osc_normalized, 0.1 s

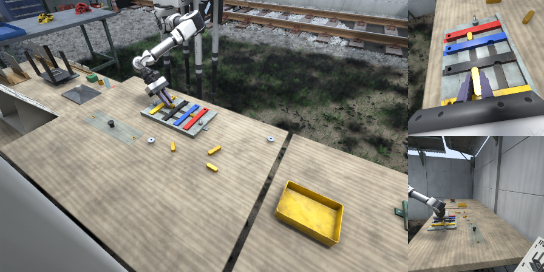R 723 372 45, 1 70 -71, 100 -1 0, 17. Base. Camera 1340 952 615, -61 -37 -70, -52 85 0

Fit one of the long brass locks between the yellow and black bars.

[-0.001, 0.001, -0.014, 0.000, 0.000, 0.000, 1.00, 0.000, 0.000, 0.000]
